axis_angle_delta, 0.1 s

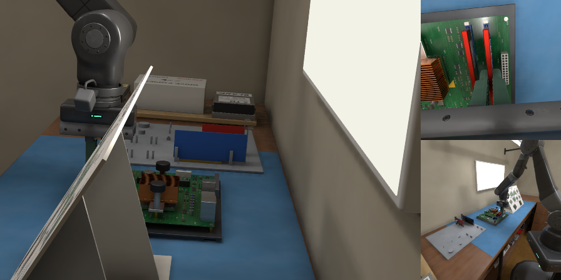R 349 -362 815, 0 0 -100, -82 57 0, 5. Base. Camera -111 -1315 1171, 56 79 -26, 83 -56 7

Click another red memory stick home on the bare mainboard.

position: 0.0 0.0 -0.5; rotation: 0.46 -0.87 0.15 0.1; gripper: 0.0
base: 0.0 0.0 0.0
